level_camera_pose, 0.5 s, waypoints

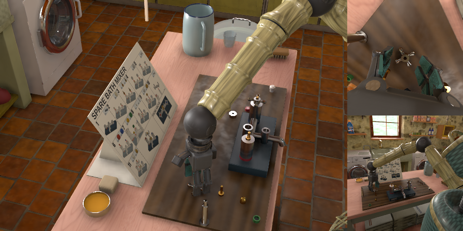R 68 1011 872, 0 100 0, -29 0 96, 67. Base. Camera 1925, 0 65 76, 100 0 0
R517753468500600500471500596067 B500500500

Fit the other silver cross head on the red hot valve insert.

R517758468
